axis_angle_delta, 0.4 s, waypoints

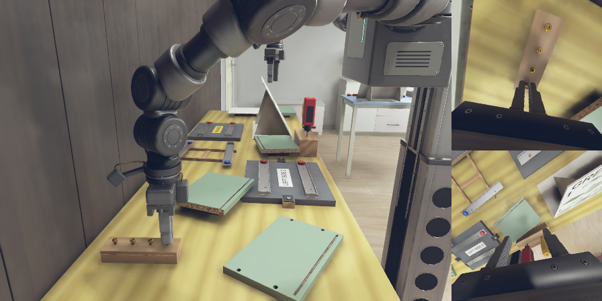R 366 -373 290, 0 0 -100, -25 -97 0, 64. L 542 452 49, 0 0 -100, 21 -98 1, 10. Base. Camera 335 978 396, 16 -94 -30, -99 -17 0

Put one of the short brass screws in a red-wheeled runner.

right position: 0.0 0.0 0.0; rotation: -0.28 0.32 -0.91 0.8
left position: -0.9 -1.6 3.7; rotation: 0.89 -0.44 0.16 0.6; gripper: 0.7
base: 0.0 0.0 0.0
